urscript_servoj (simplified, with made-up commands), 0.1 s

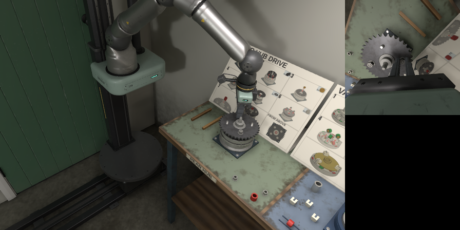R joints -11 45 8 80 -7 55 158, 627 172 908, 0 0 -100, -68 73 0, 13. Torso joints 511. Base. Camera 1063 -514 1559, -59 48 -65, 62 78 1
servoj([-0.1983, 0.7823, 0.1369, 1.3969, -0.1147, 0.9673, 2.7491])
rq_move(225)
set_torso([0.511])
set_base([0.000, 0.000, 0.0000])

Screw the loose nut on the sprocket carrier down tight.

servoj([-0.2861, 0.7750, -0.0011, 1.4019, -0.0069, 0.9577, 2.9101])
rq_move(239)
set_base([0.000, 0.000, -0.0001])
